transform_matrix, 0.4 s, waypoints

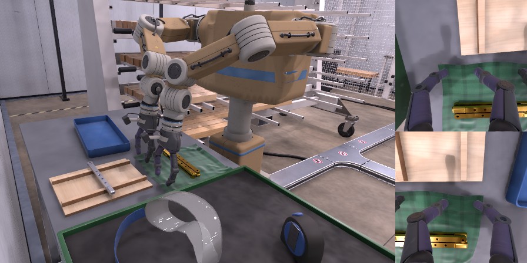R 449 -63 31, 17 -3 -99, -17 -99 0, 50, tips 0 -34 146, 0 33 147. L 479 92 30, 17 -3 -99, -16 -99 0, 50, tips 0 34 146, 0 -33 147. Base. Camera 904 653 459, -66 -66 -37, -72 69 5
right matrix: 0.972 -0.166 0.169 0.449 -0.164 -0.986 -0.028 -0.063 0.171 0.000 -0.985 0.031; gripper: 0.050; thumb: 0.000 -0.034 0.146; index: 0.000 0.033 0.147
left matrix: 0.972 -0.163 0.168 0.479 -0.161 -0.987 -0.025 0.092 0.170 -0.002 -0.985 0.030; gripper: 0.050; thumb: 0.000 0.034 0.146; index: 0.000 -0.033 0.147
base: 0.000 0.000 0.000

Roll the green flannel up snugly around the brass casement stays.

right matrix: 0.971 -0.167 0.172 0.447 -0.164 -0.986 -0.030 -0.064 0.174 0.001 -0.985 0.014; gripper: 0.049; thumb: 0.000 -0.033 0.146; index: 0.000 0.032 0.147
left matrix: 0.972 -0.163 0.169 0.478 -0.161 -0.987 -0.027 0.092 0.171 -0.001 -0.985 0.013; index: 0.000 -0.035 0.147
base: 0.000 0.000 -0.001
